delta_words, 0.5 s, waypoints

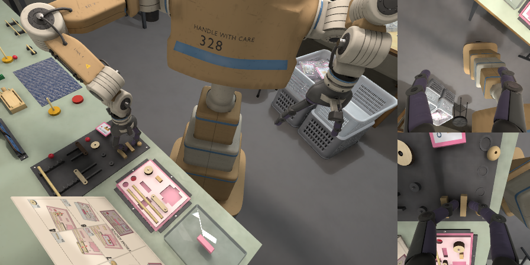R -200 741 498, 0 100 0, 73 0 68, 18, tips 0 -18 146, 0 17 147. L 323 467 397, 0 100 0, -98 0 18, 126, tips 0 75 146, 0 -74 147. Base. Camera 757, 6 79 61, 100 -8 0

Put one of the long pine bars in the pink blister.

R right 0 close 18t500507499i500492499 L right 0 B500500500
